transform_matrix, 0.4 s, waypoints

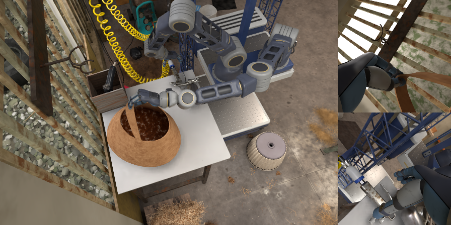R 14 -395 123, 0 0 -100, -13 99 0, 81, tips 13 -8 104, 17 87 105, 3 86 105, -11 87 102. L 392 -661 424, -7 -88 -47, 31 43 -85, 0, tips 13 -29 105, 18 -41 105, 4 -39 106, -10 -38 102. Camera 918 -606 1256, -46 8 -88, 29 95 -7
right matrix: -0.991 -0.133 -0.002 0.014 -0.133 0.991 0.000 -0.395 0.002 0.000 -1.000 0.123; gripper: 0.081; thumb: 0.013 -0.008 0.104; index: 0.017 0.087 0.105; middle: 0.003 0.086 0.105; ring: -0.011 0.087 0.102
left matrix: -0.949 0.309 -0.065 0.392 0.200 0.427 -0.882 -0.661 -0.245 -0.850 -0.467 0.424; gripper: 0.000; thumb: 0.013 -0.029 0.105; index: 0.018 -0.041 0.105; middle: 0.004 -0.039 0.106; ring: -0.010 -0.038 0.102

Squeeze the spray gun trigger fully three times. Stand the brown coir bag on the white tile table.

right matrix: -0.991 -0.133 -0.002 0.015 -0.133 0.991 0.000 -0.395 0.002 0.000 -1.000 0.123; gripper: 0.080; index: 0.017 0.086 0.105
left matrix: -0.961 0.277 -0.002 0.393 0.131 0.448 -0.884 -0.689 -0.244 -0.850 -0.467 0.372; thumb: 0.017 -0.062 0.089; index: 0.015 -0.022 0.096; middle: 0.004 -0.029 0.100
